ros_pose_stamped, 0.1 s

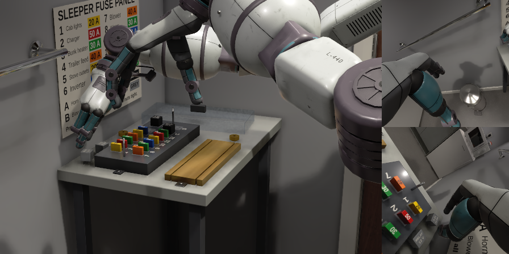R 883 -376 889, 40 -8 -91, 20 98 0, 18, tips 22 31 153, 23 84 154, 9 54 93. L 681 5 1100, 0 0 -100, -100 0 0, 119, tips 21 13 152, 30 -130 154, 6 -130 154. Base. Camera 625 1117 1408, 0 -95 -31, -100 1 -1
right_pose: {position: {x: 0.8827, y: -0.3757, z: 0.8887}, orientation: {x: 0.099, y: 0.973, z: -0.021, w: 0.206}}
right_gripper: {position: 0.0180}
right_thumb: {thumb_x: 0.0216, thumb_y: 0.0309, thumb_z: 0.1531}
right_index: {index_x: 0.0229, index_y: 0.0845, index_z: 0.1545}
right_middle: {middle_x: 0.0088, middle_y: 0.0542, middle_z: 0.0933}
left_pose: {position: {x: 0.6811, y: 0.0046, z: 1.1004}, orientation: {x: -0.707, y: 0.707, z: 0.000, w: 0.000}}
left_gripper: {position: 0.1190}
left_thumb: {thumb_x: 0.0213, thumb_y: 0.0135, thumb_z: 0.1519}
left_index: {index_x: 0.0300, index_y: -0.1296, index_z: 0.1536}
left_middle: {middle_x: 0.0058, middle_y: -0.1301, middle_z: 0.1545}
base: {forward: 0.0000, left: 0.0000, turn_left: 0.000}

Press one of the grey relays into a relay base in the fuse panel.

right_pose: {position: {x: 0.8793, y: -0.3754, z: 0.8757}, orientation: {x: 0.099, y: 0.973, z: -0.022, w: 0.206}}
right_thumb: {thumb_x: 0.0216, thumb_y: 0.0316, thumb_z: 0.1532}
right_index: {index_x: 0.0226, index_y: 0.0843, index_z: 0.1546}
right_middle: {middle_x: 0.0088, middle_y: 0.0543, middle_z: 0.0934}
left_pose: {position: {x: 0.6811, y: 0.0046, z: 1.1000}, orientation: {x: -0.707, y: 0.707, z: 0.000, w: 0.000}}
base: {forward: 0.0000, left: -0.0001, turn_left: 0.000}
